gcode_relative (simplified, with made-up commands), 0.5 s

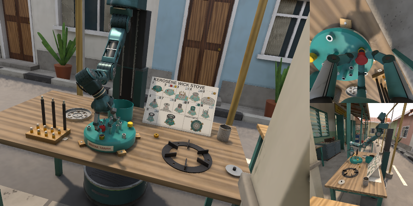R 541 174 119, -1 0 -100, 50 -87 0, 26, tips 0 -20 152, 18 10 152, -20 11 151. Base. Camera 1279 621 595, -89 -26 -36, -32 94 12

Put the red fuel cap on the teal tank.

G91 G1 X0.1 Y0.1 Z-9.6 A0.0 B0.0 C0.5 S11.0
